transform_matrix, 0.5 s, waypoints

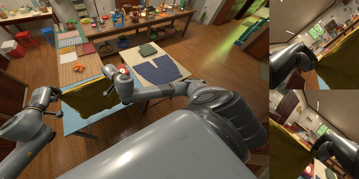R 523 -57 499, 53 7 -84, 83 12 54, 0, tips 15 51 118, 24 53 123, 6 59 124, -13 52 121. L 519 219 496, 53 -8 -85, -84 12 -53, 0, tips 16 -43 122, 24 -56 125, 6 -57 125, -13 -50 121. Base. Camera 116 -32 912, 49 -25 -84, -46 -89 0
right matrix: -0.143 0.835 0.531 0.523 0.990 0.124 0.072 -0.057 -0.005 0.536 -0.844 0.499; gripper: 0.000; thumb: 0.015 0.051 0.118; index: 0.024 0.053 0.123; middle: 0.006 0.059 0.124; ring: -0.013 0.052 0.121
left matrix: -0.140 -0.840 0.525 0.519 -0.990 0.117 -0.077 0.219 0.003 -0.531 -0.848 0.496; gripper: 0.000; thumb: 0.016 -0.043 0.122; index: 0.024 -0.056 0.125; middle: 0.006 -0.057 0.125; ring: -0.013 -0.050 0.121
base: 0.000 0.000 0.000

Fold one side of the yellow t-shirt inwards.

right matrix: -0.143 0.834 0.533 0.520 0.990 0.124 0.072 -0.057 -0.006 0.538 -0.843 0.501; thumb: 0.021 0.067 0.109; index: 0.023 0.039 0.116; middle: 0.006 0.050 0.120; ring: -0.013 0.053 0.121
left matrix: -0.140 -0.838 0.527 0.517 -0.990 0.117 -0.077 0.219 0.002 -0.533 -0.846 0.497; thumb: 0.021 -0.070 0.108; index: 0.022 -0.036 0.116; middle: 0.006 -0.047 0.120; ring: -0.013 -0.051 0.121
